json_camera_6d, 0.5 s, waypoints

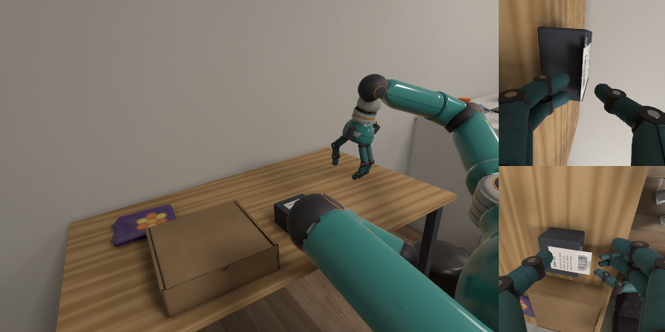R 289 3 842, -12 86 49, 55 47 -69, 66, tips 0 -42 146, 12 41 147, -12 41 147. L 216 157 818, -47 -17 87, -16 -95 -27, 28, tips 0 23 145, 12 -22 147, -12 -22 146. Base. Camera 1362, -9 -92 -39
{"right": {"position": [0.289, 0.003, 0.842], "rotation": [0.824, -0.191, 0.533, 0.554, 0.468, -0.688], "gripper": 0.066, "thumb": [0.000, -0.042, 0.146], "index": [0.012, 0.041, 0.147], "middle": [-0.012, 0.041, 0.147]}, "left": {"position": [0.216, 0.157, 0.818], "rotation": [-0.869, 0.263, -0.419, -0.158, -0.950, -0.269], "gripper": 0.028, "thumb": [0.000, 0.023, 0.145], "index": [0.012, -0.022, 0.147], "middle": [-0.012, -0.022, 0.146]}, "base": [0.000, 0.000, 0.000]}

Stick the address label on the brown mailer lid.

{"right": {"position": [0.289, 0.004, 0.842], "rotation": [0.824, -0.191, 0.533, 0.554, 0.468, -0.689], "gripper": 0.066, "thumb": [0.000, -0.042, 0.146], "index": [0.012, 0.041, 0.147], "middle": [-0.012, 0.041, 0.147]}, "left": {"position": [0.195, 0.153, 0.846], "rotation": [-0.865, 0.267, -0.424, -0.144, -0.943, -0.299], "gripper": 0.029, "thumb": [0.000, 0.024, 0.145], "index": [0.012, -0.022, 0.146], "middle": [-0.012, -0.022, 0.146]}, "base": [0.000, 0.000, 0.000]}
